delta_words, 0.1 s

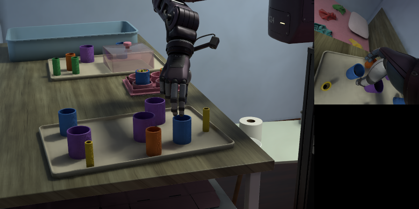R 49 381 1035, 0 100 0, -23 1 -97, 62, tips 12 2 105, 20 77 106, 5 77 105, -9 34 56, -18 33 50. Base. Camera 475, -1 34 94, 100 2 0

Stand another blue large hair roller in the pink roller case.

R down 3 near 3 tipaway 0 open 1t500500500i500500500m500500500l499500499 B500500500
